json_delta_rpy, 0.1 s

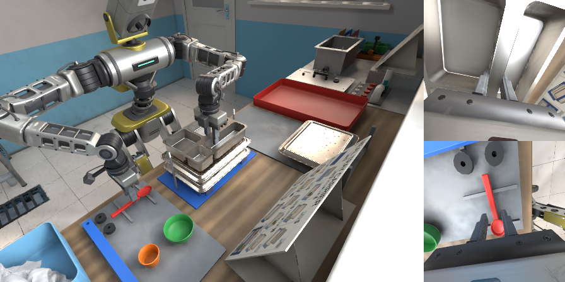R 362 -313 856, 0 0 -100, -100 -3 0, 30. L 451 2 947, 0 1 -100, 100 3 0, 24. Base. Camera 935 -453 1448, -58 54 -61, 72 69 -7

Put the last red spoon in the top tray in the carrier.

{"right": {"position": {"x": 0.1, "y": -0.2, "z": -6.5}}, "left": {"position": {"x": 0.2, "y": 0.1, "z": -3.3}, "grip": 0.00}}
